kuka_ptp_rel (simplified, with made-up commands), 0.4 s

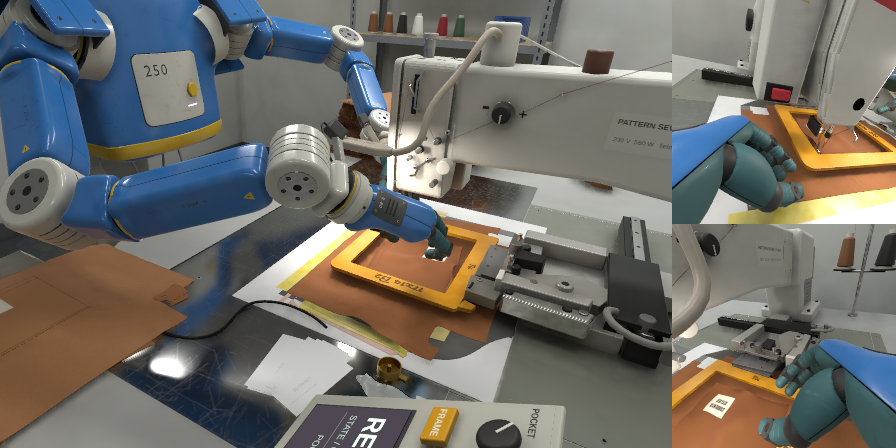R joints 43 35 -21 80 68 -58 32, 701 -110 950, -6 67 -74, 100 8 0, 40, tips 15 19 124, 21 74 125, 4 74 125. L joints 50 74 -77 109 -3 -3 146, 566 145 886, 3 -82 -57, -100 -4 0, 14, tips 15 -32 125, 21 -61 126, 4 -61 125. Torso joints 594. Base. Camera 868 -649 1245, -43 79 -44, 87 49 3

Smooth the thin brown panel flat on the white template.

R: PTP_REL {A1 0.14, A2 -0.11, A3 -0.04, A4 -0.40, A5 0.08, A6 0.03, A7 -0.21}
R: GRIP(39.6)
L: PTP_REL {A1 -0.42, A2 -0.79, A3 0.22, A4 -1.13, A5 -0.06, A6 0.43, A7 -0.32}
L: GRIP(14.4)
